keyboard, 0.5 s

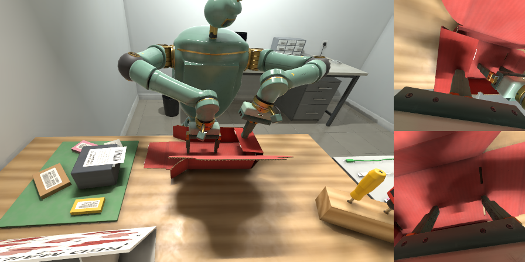R 47 483 533, 0 100 0, -100 0 -6, 100. L 204 402 538, -23 97 -2, -97 -23 -5, 0. Base. Camera 498, 3 59 81, 100 -5 0

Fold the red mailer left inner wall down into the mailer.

L> d5 f1 i1 l11
